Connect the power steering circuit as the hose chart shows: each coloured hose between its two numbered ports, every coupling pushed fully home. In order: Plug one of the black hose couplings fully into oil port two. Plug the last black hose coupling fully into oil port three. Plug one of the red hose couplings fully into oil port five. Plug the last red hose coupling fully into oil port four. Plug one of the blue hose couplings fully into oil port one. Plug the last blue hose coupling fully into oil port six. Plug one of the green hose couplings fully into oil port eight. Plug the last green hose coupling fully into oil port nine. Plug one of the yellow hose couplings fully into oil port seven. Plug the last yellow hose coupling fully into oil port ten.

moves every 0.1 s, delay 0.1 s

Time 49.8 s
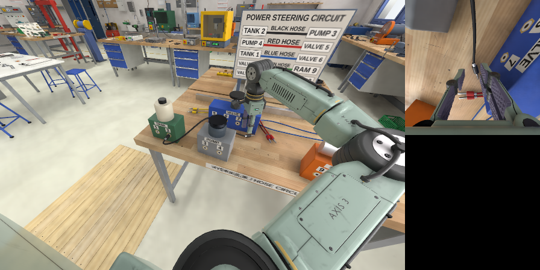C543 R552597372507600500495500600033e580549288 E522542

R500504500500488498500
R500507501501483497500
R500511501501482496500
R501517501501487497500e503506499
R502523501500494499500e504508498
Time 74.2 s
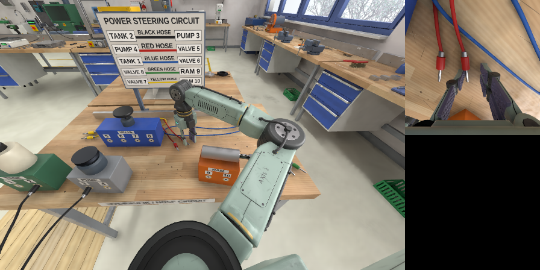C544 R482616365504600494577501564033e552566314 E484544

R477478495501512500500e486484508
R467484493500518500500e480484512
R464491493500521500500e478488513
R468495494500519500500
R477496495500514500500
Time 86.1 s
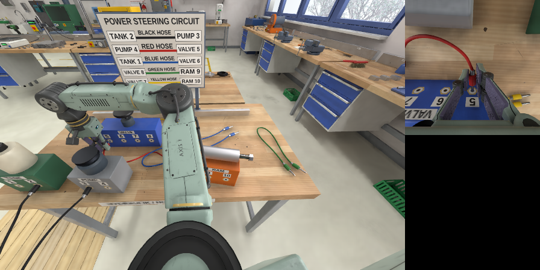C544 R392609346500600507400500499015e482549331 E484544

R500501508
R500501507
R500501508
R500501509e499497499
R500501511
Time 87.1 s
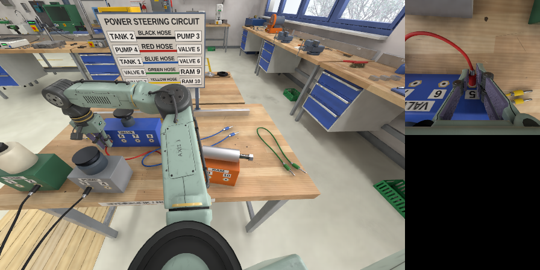C544 R392609351500600506400500498015e481550331 E484544

hold
R500501505
R500501502502501500518
hold
R501501502
hold
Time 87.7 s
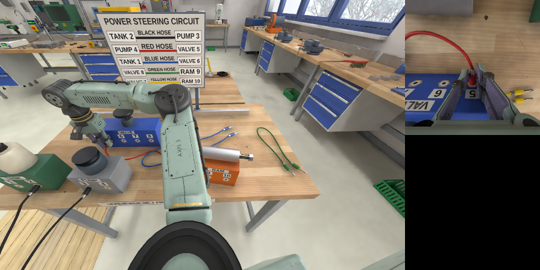C544 R392609352500600507400500499019e481550331 E484544

hold
hold
R500498499
R500489496
R500479493500499500500
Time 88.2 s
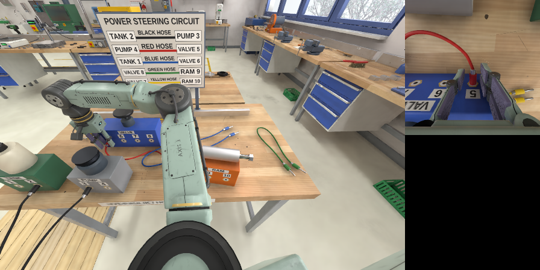C544 R392608351500600507400500499033e481549331 E484544

R505474493500494500500
R510476495500489500500e511488497
R515481497500484500500e516490498
R518484497500480500500e520495500
R524482497500474500500e526495500
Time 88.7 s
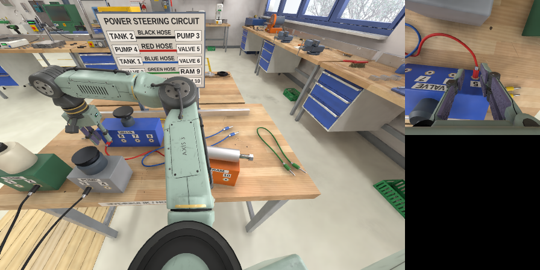C544 R396597348499600508401500484033e485544330 E484544

R528481497499469499500e529497500
R531481497499466499500e531500500
R531484497499466500500e531504500
R531489497500466499500e531506499
R532493497500465499500e530508499
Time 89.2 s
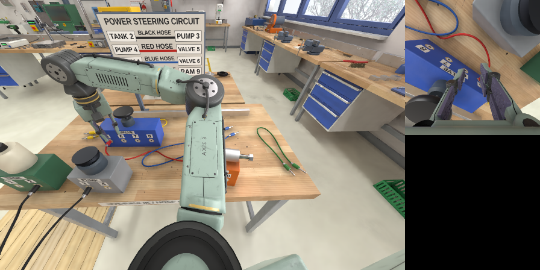C544 R411587347495600506425500433033e502543330 E484544

R532497497500465499500e530511499
R532501497499465499500e529514499
R532503497499465499500
R531504497499466499500
R531504497500466499500e528509494
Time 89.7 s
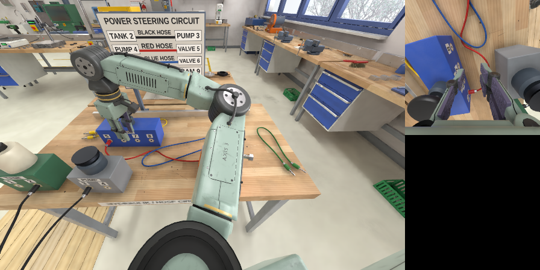C544 R428586345493600502482501402033e518550329 E484544

R533505497500465500500e530500489
R533504497499465500500e530498487
R532504497499465499500e528500487
R532504497500465499500e526498486
R532504497500465499500e524498486
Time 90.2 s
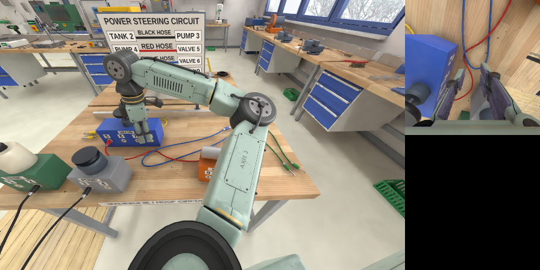C544 R445588343493600497544500410033e533552324 E484544

R528503497500469500500e521500487
R526504497499471500500e519496486
R520503498499478499500e514498490
R513501499500485499500e508501495
R506501500500492500500
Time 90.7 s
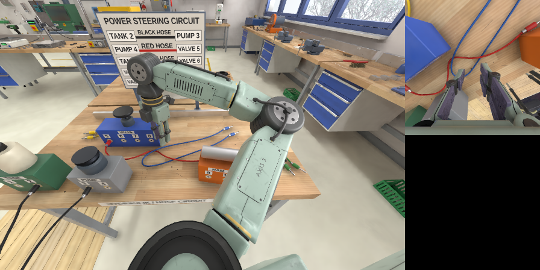C544 R460590342496600494585500447033e545551317 E484544

R503501500
hold
hold
hold
R506505498501507499503
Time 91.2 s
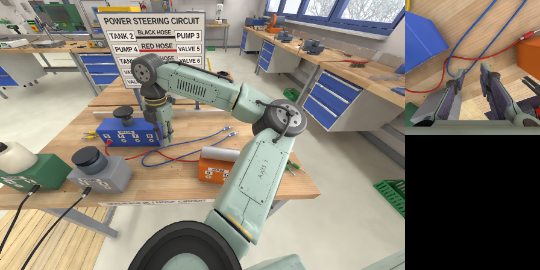C544 R462590342497600494588500453033e546552316 E484544

R514511496501516498497
R520516494502524498500e520498483
R523519493502528497494e522494479
R525521492502530497500e521495478
R526521492502531497500e521496477
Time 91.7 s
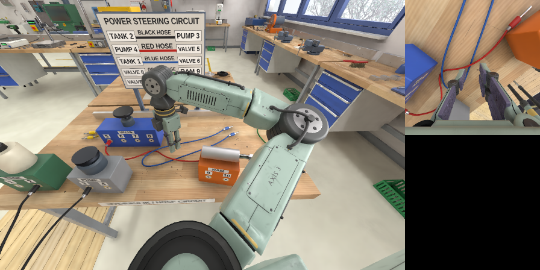C544 R471598339499600498564499424029e553551310 E484544

R525520492502530497500e518497479
R523521493502528497500e515497481
R516524495502519498500e511501487
R510526497501511499503
R504525498500505499500
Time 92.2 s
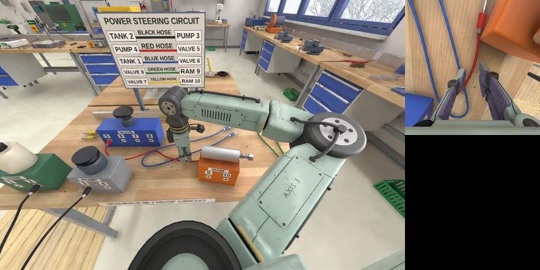C544 R482610335503600501523500403029e562550299 E484544

R501521499500502500471
R500512500500500500500
hold
hold
hold
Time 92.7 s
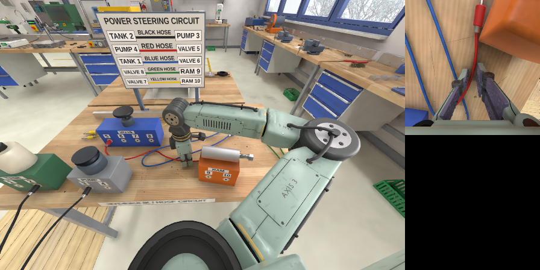C544 R482618335504600501520500402013e564554300 E484544

hold
hold
hold
R498499500
R490494502500502501500
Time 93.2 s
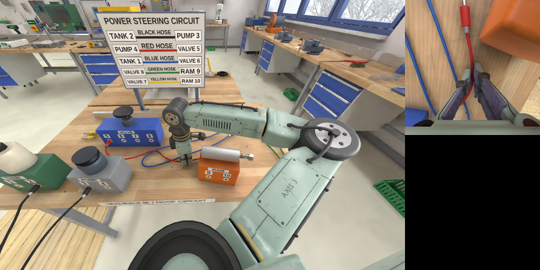C544 R482617335504600501520500402005e564554300 E484544

R481489504500504501500e487490512
R475486504500506501500
R474485504500507501500
R473484505500510502500
R474484504500514502500
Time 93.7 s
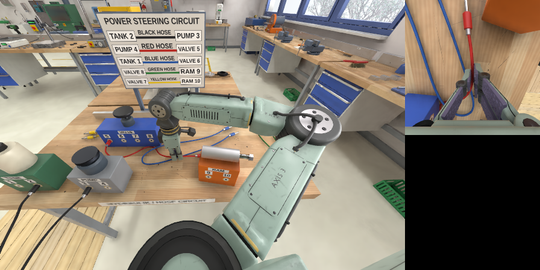C544 R471611337502600500511500401005e556550306 E484544

R474485504500519501500e481497516
R476487503500523501500e481500516
R481490502500522501500
R485491501501521501500
R487493500501524500500e489502509
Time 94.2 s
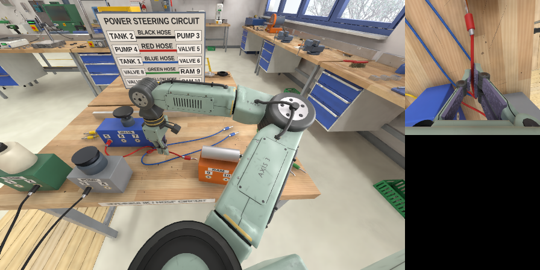C544 R459604338500600500474500403005e546547313 E484544

R488494500500527500500e489503509
R490496500500530500500e491494504
R493497498500531500500e494496502
R497499497500531500500e498504503
R501502497500531500500
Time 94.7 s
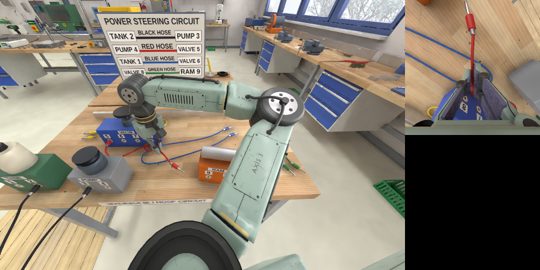C544 R454601338501600500429501430005e542545317 E484544

R502503497500532500500
R503503496500531500500e504506500
R504505497500530500500e505509501
R504509500500527500500e504502498
R504513503500520500500
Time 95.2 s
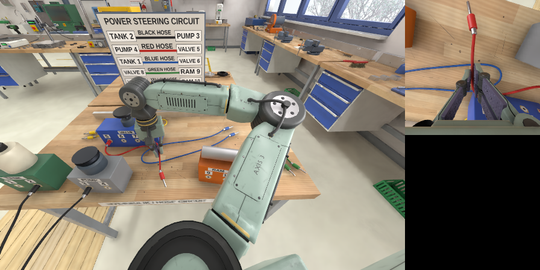C544 R455603336501600501402501479005e543547316 E484544

R505518506500513500500
R504520510500507501500
R504521511500504501500
R504520510500503500500
R504517509500502500500
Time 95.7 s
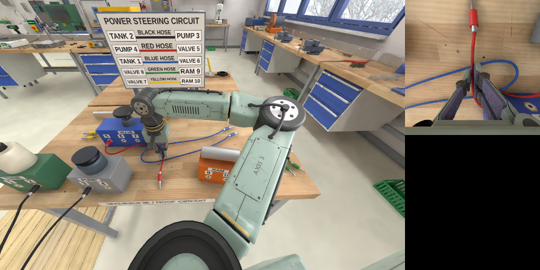C544 R458613340500600500400500498005e545550316 E484544

R502510505500501500500
R501504502
hold
hold
hold
R500500500500500500528
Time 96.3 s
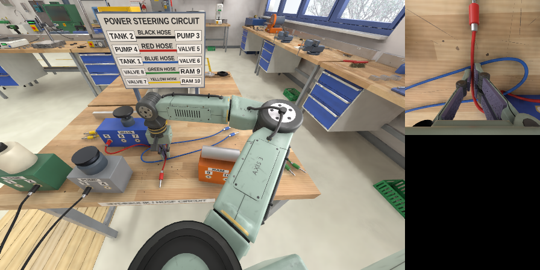C544 R459617342500600500400500500005e545553317 E484544

hold
hold
hold
hold
hold
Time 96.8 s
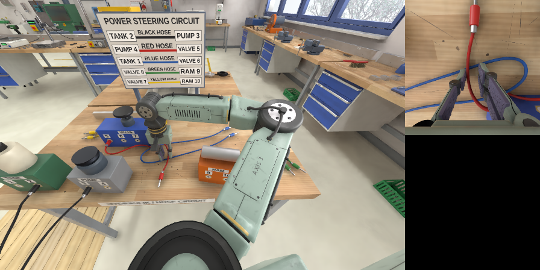C544 R459617342500600500400500500029e545553317 E484544

R500498500e499495499
R500488500
R500476500
R499467499500497500500
R500466499500493500500
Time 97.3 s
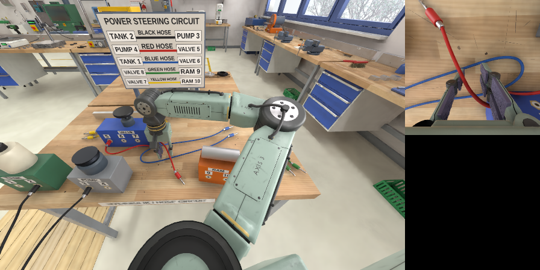C544 R459612342500600501400500500033e545550316 E484544

R500477496500483500500e499494498
R500488494500473500500e501502500
R499495493500467500500e502509502
R499498493501465500500e502512503
R499499493501465501500e503513503
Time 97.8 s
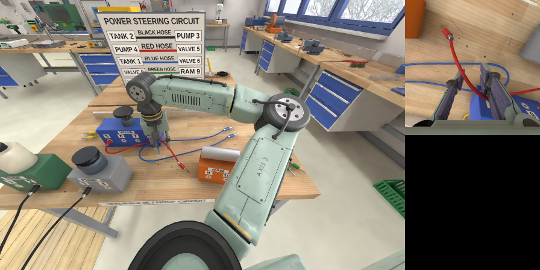C544 R459600340500600501407500463033e545549315 E484544

R500499493500465501500e503513503
R500500493500465500500
R499500492500465500500
R499500492500465501500
R500500493500465501500e502510501
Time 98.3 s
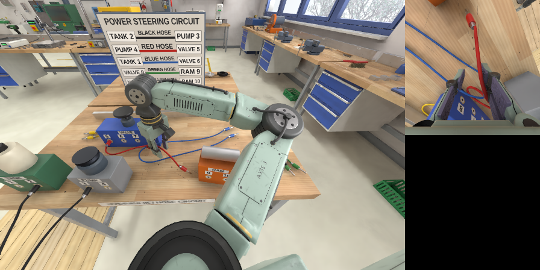C544 R458600336498600501450500413033e547557317 E484544

R500500493500464501500e504496496
R499500493500467500500e501495498
R500500495500479500500e499499500
hold
hold
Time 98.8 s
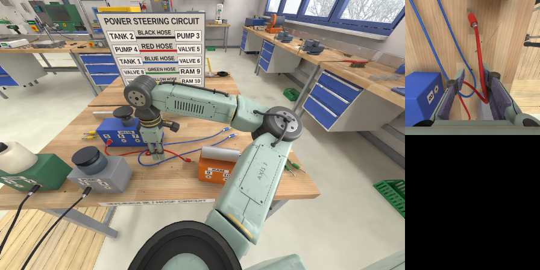C544 R458600332497600500505500400033e547558317 E484544

hold
hold
hold
Re501492497
Re502480492
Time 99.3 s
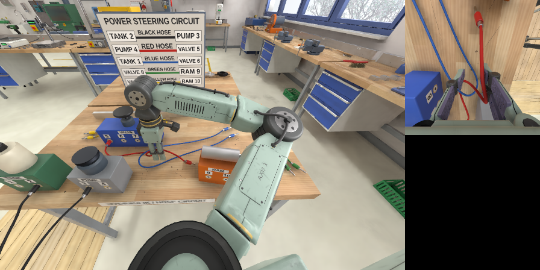C544 R458600332496600499505500400033e547558317 E484544

Re502469487
Re501466485
Re499466485
Re498467484
Re497474487
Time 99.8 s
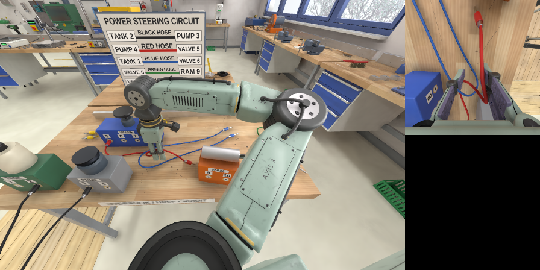C544 R458600332497600499505500400033e548543310 E484544

hold
hold
hold
R500500497500485501500e505525511
R500500494500470501500e506541518
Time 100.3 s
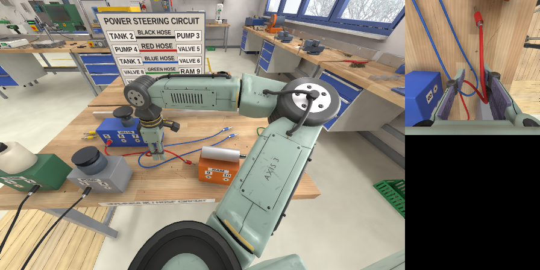C544 R458600332496600500508500400033e547536307 E484544

R499500493500464501500
R499500492500464501500
R500500492500465500500e499516507
R500501493500465500500e498514507
R499500493499465500500e498513507
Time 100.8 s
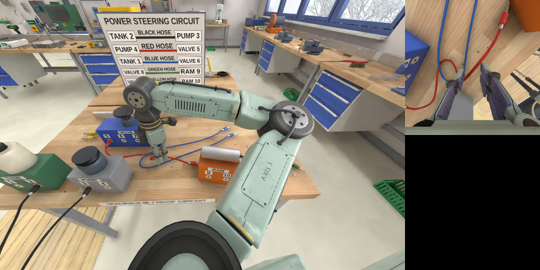C544 R458600328496600497567500426033e549552314 E484544

R500500492499464500500e496515508
R500502492500465501500e496516507
R500503493500465501500e497505503
R500503493499468500500e497494500
R499503494499474500500e497499502
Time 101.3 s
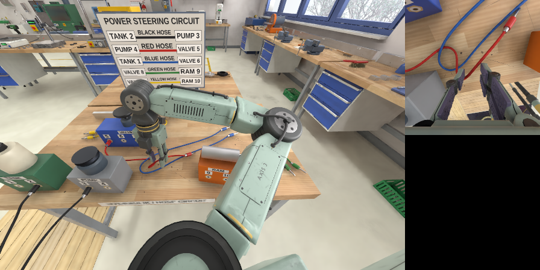C544 R458601324498600494598501482033e547559317 E484544

R499508496500483500500e498506503
R500512498500491500500e500508502
R500509499500496500500
R500504500
R500502500
